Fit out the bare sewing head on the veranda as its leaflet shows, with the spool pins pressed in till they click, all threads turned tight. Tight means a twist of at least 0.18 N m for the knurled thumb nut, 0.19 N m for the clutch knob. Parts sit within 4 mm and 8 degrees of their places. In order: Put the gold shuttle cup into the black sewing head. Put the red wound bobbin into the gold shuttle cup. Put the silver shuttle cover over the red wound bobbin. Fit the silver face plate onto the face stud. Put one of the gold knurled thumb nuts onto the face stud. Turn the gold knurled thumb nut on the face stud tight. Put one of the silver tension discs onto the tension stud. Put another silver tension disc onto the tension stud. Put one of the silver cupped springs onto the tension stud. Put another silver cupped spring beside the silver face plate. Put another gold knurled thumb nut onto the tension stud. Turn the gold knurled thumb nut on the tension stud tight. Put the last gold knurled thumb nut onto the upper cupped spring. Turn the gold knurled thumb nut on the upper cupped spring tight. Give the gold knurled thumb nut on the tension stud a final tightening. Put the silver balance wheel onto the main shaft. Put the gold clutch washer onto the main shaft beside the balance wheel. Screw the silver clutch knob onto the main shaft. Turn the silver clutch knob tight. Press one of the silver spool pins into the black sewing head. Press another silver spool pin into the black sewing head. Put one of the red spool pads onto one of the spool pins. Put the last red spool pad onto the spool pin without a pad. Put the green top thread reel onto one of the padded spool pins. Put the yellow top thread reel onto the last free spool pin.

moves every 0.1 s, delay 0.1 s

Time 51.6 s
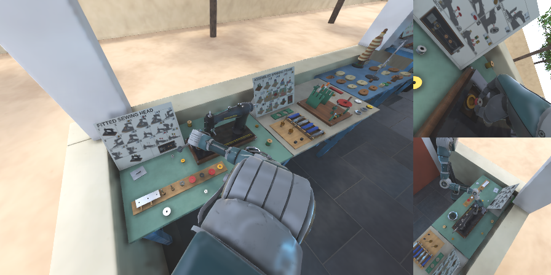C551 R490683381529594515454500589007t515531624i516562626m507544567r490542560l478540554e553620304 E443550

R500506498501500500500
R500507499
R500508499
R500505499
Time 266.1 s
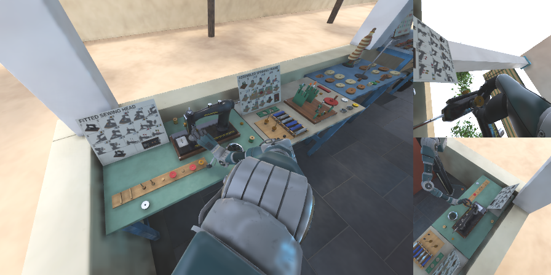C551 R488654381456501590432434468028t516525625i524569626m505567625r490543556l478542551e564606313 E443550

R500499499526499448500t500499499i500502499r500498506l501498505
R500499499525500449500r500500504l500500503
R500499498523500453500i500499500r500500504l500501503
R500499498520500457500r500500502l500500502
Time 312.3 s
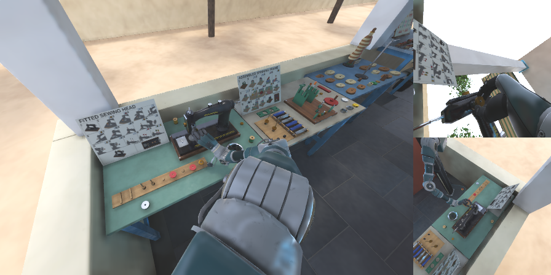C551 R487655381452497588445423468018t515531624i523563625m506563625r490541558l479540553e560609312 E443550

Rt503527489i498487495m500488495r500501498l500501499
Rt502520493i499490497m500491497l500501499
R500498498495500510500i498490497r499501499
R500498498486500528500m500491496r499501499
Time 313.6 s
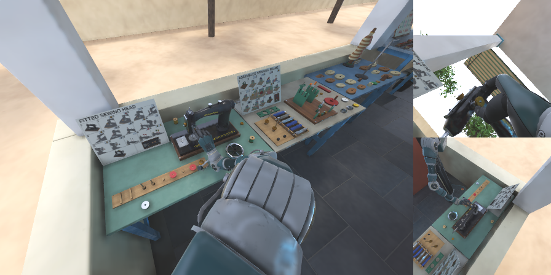C551 R488654381454496589477404483020t514528624i524564625m506563625r490543556l478542551e555616308 E443550

R502499498510500479500t500499500i500502500m500503500
R501499499516500469500t500499500i500503500m500503500e520478511
R500499499519500462500t500494500i500506500m500506500r500498502l500499503
R500499499520500459500r500498506
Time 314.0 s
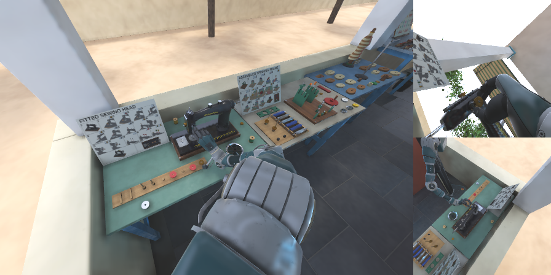C551 R488654381453497588446422468025t514526624i524566625m506567625r490542556l478542551e563608312 E443550

R501499499520499459500t501496500i500504500m500504500r500499505l501498506
R501499498520499459500r500500504
R500499499520500459500r500500502l500500503
R499498500520500459500r500500502l500500502
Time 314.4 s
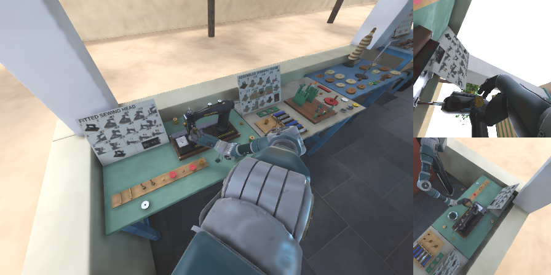C551 R488654381451499587415477452035t515522624i524571625m506571625r490541562l479539557e571589320 E443550

R499498501516499468500r500500502l500500502
R499499499508499483500r500500502
Rr500500502
R500499499r500500502
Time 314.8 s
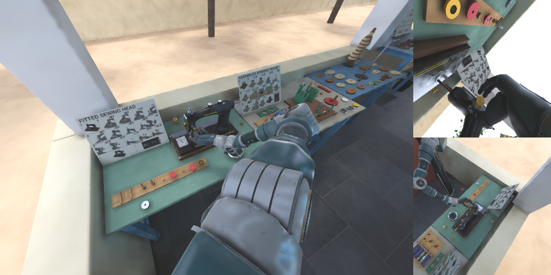C551 R488654382451502587414518451035t515521624i524571625m506571625r490540564l478539559e572579324 E443550

hold
hold
Rt500503500i500498500m500498500
Rt500505500i500496500m500496500
R500499499i500496500
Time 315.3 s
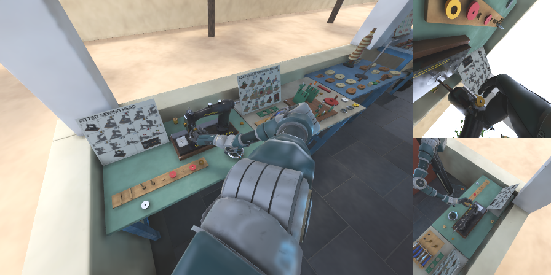C551 R488654382451502587414517451032t515523624i524570625m506570625r490540566l478540559e572579324 E443550

Rt500504500i500496500m500496500
Rt500504500i500495500m500496500
Rt500504500m500496500
Rt500504500i500495500m500496500
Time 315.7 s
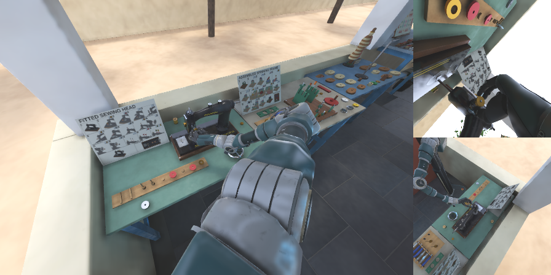C551 R488654382451502587414517451022t515528624i524565625m506566625r490540566l478540559e572579324 E443550

Rt500505498i499498499m500498499
Rt502517494i498492497m500493497r500500498l501500498
Rt503528489i497487495m499488494r500500497
R500499499499500502500t503530488i498485495m499486494l501500497
R500499498493500514500i498485495r500500497
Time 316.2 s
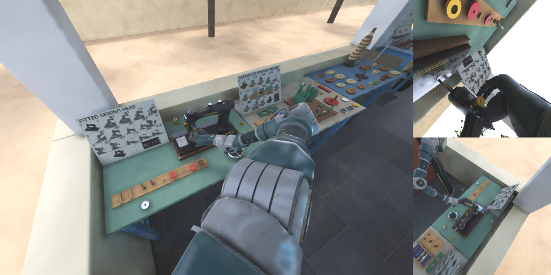C551 R488654382451502587414517451018t516531623i523564625m506564624r490540564l479540557e572579324 E443550

R500499498487500528500r500500497l500500498
R500500498481500540500i497484495r500500497l500500498
R499500497479500544500r500500497l500500498
R499499497485500530500
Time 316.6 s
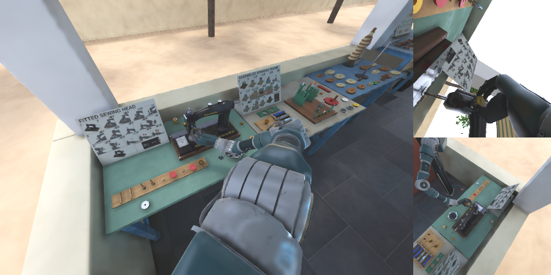C551 R488655382451499587420461454016t514532623i524563625m505563624r490540560l479540554e568596318 E443550

R500498497494500512500r500501497l500501498
R500498498
hold
R500498498499501503500t506528488r499501499l500501498
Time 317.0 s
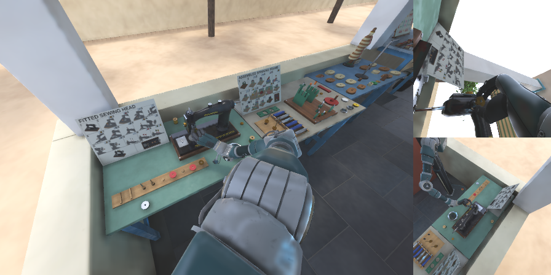C551 R488655381451499587425451457016t513531623i524562625m505563624r490541557l479541552e566600316 E443550

R500498498491501519500
R500498498484500534500
R500498498487500527500r500501499
R500498498495500512500
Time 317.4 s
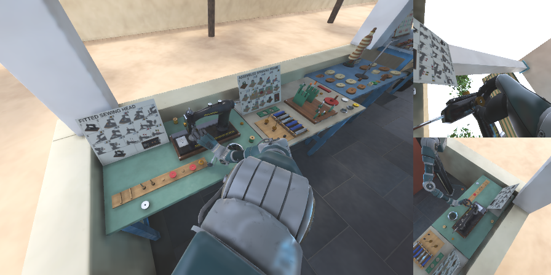C551 R487655381452497588444425467016t513531624i524562625m505563624r490542557l478541551e562607313 E443550

hold
hold
R501498498494500512500t507530487i497486494r500501500
R500498498489500522500
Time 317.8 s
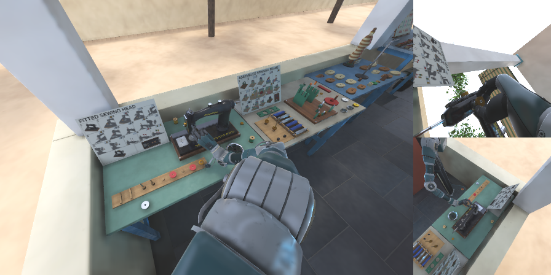C551 R487655381452497588452418471016t514531624i524562625m505563624r490543556l478541551e559611311 E443550

R500498498491501518500
hold
R501498498500500502500
hold
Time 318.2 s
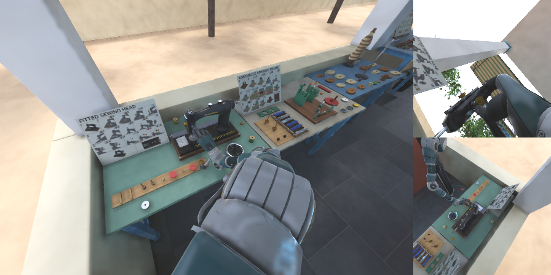C551 R487654381453496588465409478016t514531624i524562625m505563624r490543556l478541551e556615309 E443550

hold
R501498498494500513500e492510492
R500498498488500523500
R500498498491500518500
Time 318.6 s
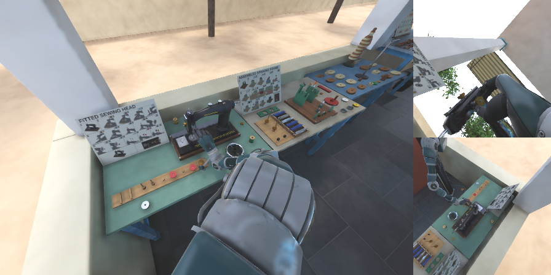C551 R487654381454496589481403486016t513531624i524562625m505563624r490543556l478541551e554618307 E443550

R501498498497500508500
Rt509531487i497485494m500487494
hold
Rt507523491i497489496m500490496
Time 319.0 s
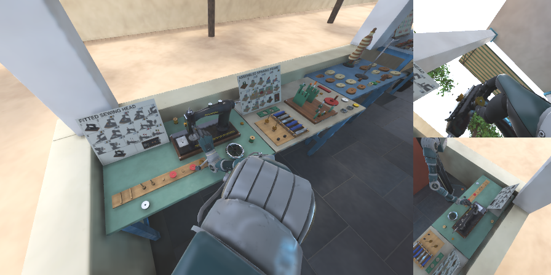C551 R487654381454496589487402488016t513531624i524562625m505563624r490543556l478541551e552619306 E443550

R502498497t502508498i499496499m500497499
R503498496500500499500t499500500i500501500m500501500
R503498496503500493500t499499500i500501500m500502500
R502499497507500485500t500500499i500502500m500503500
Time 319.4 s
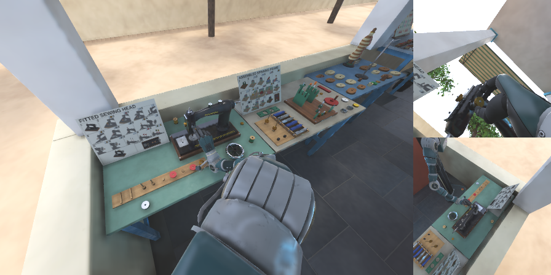C551 R488654381454496589486402488020t513528624i525563625m505563624r490543556l478541551e553619306 E443550

R501499498514500472500t500499499i500502500m500503500
R500499499519500461500t500495500i500506500m500506501r500499501l500499501
R501499499522500456500t501493500i500507500m500506500r500500503
R501499499522500456500i499505500m501504500r500498506l500499504
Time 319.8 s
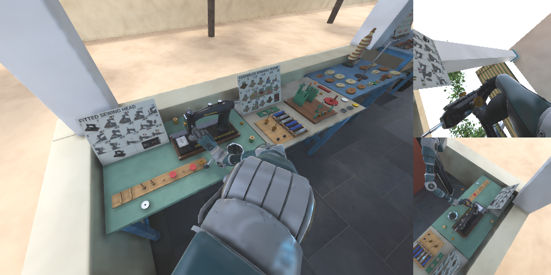C551 R488654381453497588440428465031t513524624i525569625m505570625r490542557l478541551e563607313 E443550

R500499498522499455500t502498500m501502500r500499503
R500499499522499455500r500497504l501499506e521452518
R500499500522500455500t501501501r500498504
R499499500520500459500l501499504
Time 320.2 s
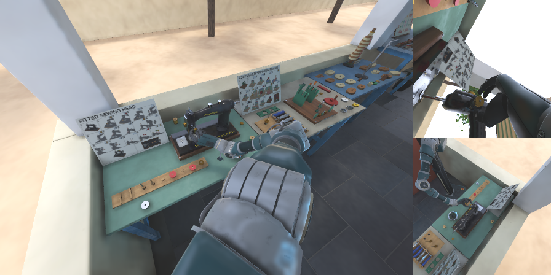C551 R488655381451500587413491452035t515521624i524571625m506571625r490540563l479539557e571588321 E443550

R499498500513499473500i500501500r500500502l500500502
R499499499r500501501
R500499499r500501501
hold
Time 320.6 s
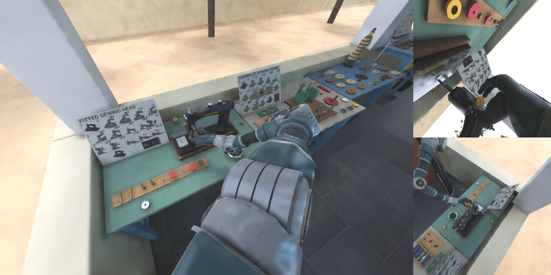C551 R488654382451502587414517451035t515522625i524572625m506571625r490540566l478539559e572580324 E443550

Rt500504500i500498501m500498501
Rt500506500i500496501m500496501
R500499499t500506500i500495500m500495500
Rt500505500i500493500m500494500
Rt500505500i500494500m500494500
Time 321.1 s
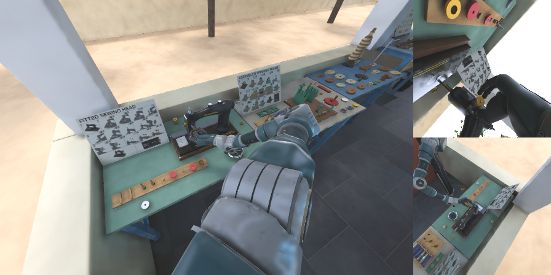C551 R488654382451502587414517451025t515528625i524568626m506567625r490540566l478539559e572580324 E443550

Rt500505500i500494500m500495500
Rt500501499i500498499m500498499
Rt501514496i499493498m500493497r500500499l501500499
Rt503526490i498487495m499488494r500500497l501500497
Rt504534485i497483494m499484492
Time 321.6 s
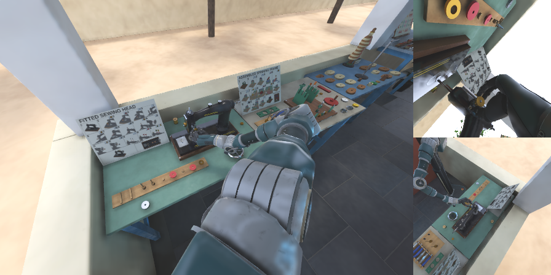C551 R488654382451502587414517451019t515529625i524564626m506564626r490540566l479539559e572580324 E443550

R500499498499500502500r500500497
R500499498493500514500t504532486i497483494m500484493r500500497l500500498
R500500498487500528500l500500498
R500499498481500540500r500500497l501501498
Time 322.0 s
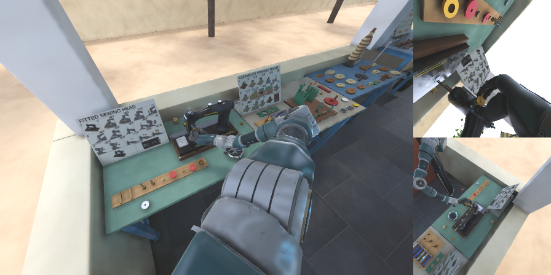C551 R488655382451501587413502451016t513532624i524562625m506564625r490540561l479539556e571586321 E443550

R500499498479500544500t507532486m499482492r500500497l501501498
R500498498485500530500
R500498497494500513500t510532486m498481491r500501498l500500498
hold
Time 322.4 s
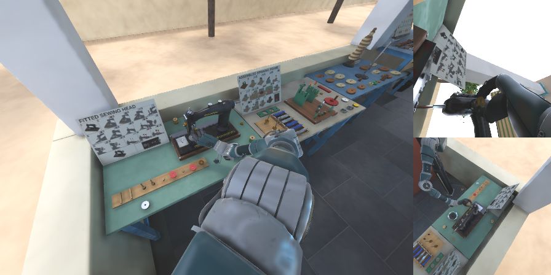C551 R488655381451499587424453456016t509532624i524561625m508565626r490540559l479540553e567599316 E443550

Rt513532486r499501498l500501498
R501497498499501502500
R501497498494501513500t514533485r500501499l500501499
R500498498489500522500
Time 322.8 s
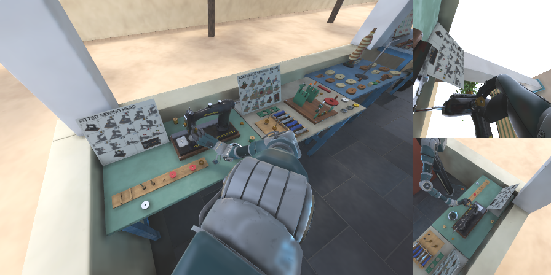C551 R488655381451498587425450457016t511531624i524561625m507564626r490541557l479541551e567600316 E443550

R500498498492500518500
Rr499502499
hold
hold
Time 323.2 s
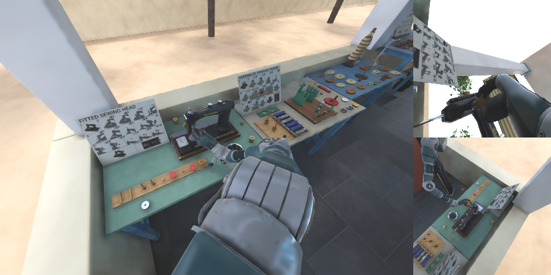C551 R488655381452497588437431463016t512531624i524561625m507564625r490543556l478542551e563607313 E443550

Rt507518494i498492497m499490496r500499500
R501498497499500501500t499500500i500499500m500499500
Rt500499500i500501500m500501500
Rt501499500i500502500m500502500
Rt501500500i500502500m500503500
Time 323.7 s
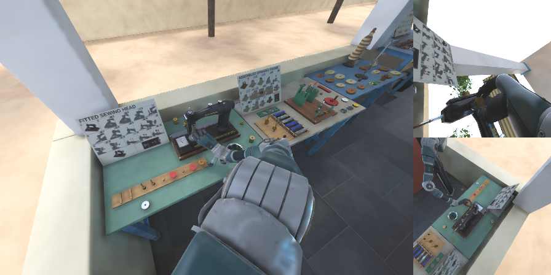C551 R488654381452497588438431464020t511528624i525562626m507564626r490542556l478542551e563606313 E443550

R502500497t501499500i500502500m500503500
R505500488t502492500i500508500m500508500r500498502l500499503
R510500479500501501500t503491500i499509500r500499506
R516500471497505503500t502494500m499505500r500499505l501498504
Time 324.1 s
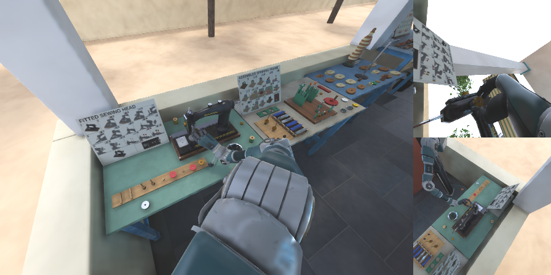C551 R489654380452498588438431464027t512526624i525566626m507569626r490541556l478541552e564606313 E443550

R520499468494511505500t502498500l501499504
R520500472491517507500m499500500r500500502l500500503
R517501478488521509500r500500502l500500503e516509473
R515501484487523510500r500500502
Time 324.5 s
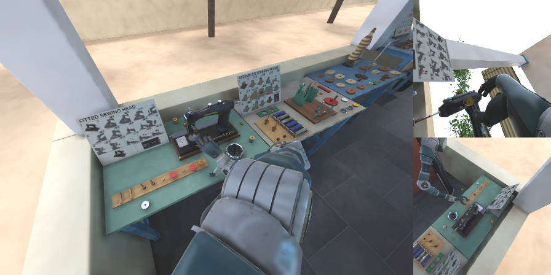C551 R496655369465502594438424479039t515520624i524574626m506574626r490540562l479540557e572605307 E443550

R514501488487523511500r500500502
R513501491487524511500r500500502l500500501
R512501493487524510500r500500502
R513501493486523510500
